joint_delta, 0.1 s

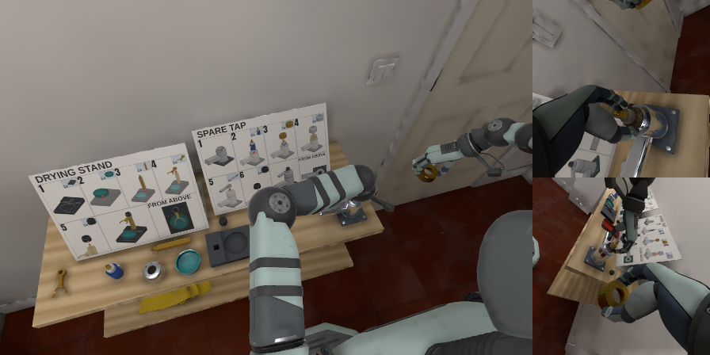R joints 151 41 -15 98 -17 -43 -89, 466 -355 186, 2 1 -100, 44 90 1, 44, tips 12 10 104, 19 65 105, 5 67 105, -8 36 47. L joints 101 -7 74 82 52 17 -37, 491 -157 118, 0 0 -100, -81 58 1, 37, tips 13 -15 104, 20 -64 106, 5 -64 105, -8 -34 56. Torso joints 777. Base. Camera 109 218 909, 55 -13 -83, -28 -96 -3

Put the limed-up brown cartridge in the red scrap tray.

R500500500500500500500485t502522496i499490499m500488497r500500500 L500500500500500500500482t500490500i500511500m500510500r500500500 B500500500
